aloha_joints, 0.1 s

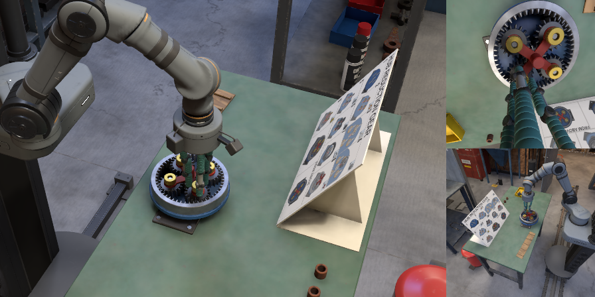R joints 45 -59 24 108 -15 56 148, 508 -25 94, 1 0 -100, -53 85 0, 26. Torso joints 752. Base. Camera 858 -919 1135, -22 68 -70, 94 34 3
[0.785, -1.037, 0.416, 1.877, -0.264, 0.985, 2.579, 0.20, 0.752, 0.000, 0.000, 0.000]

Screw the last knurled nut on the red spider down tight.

[0.767, -1.014, 0.406, 1.894, -0.263, 0.977, 2.875, 0.16, 0.752, 0.000, 0.000, 0.000]
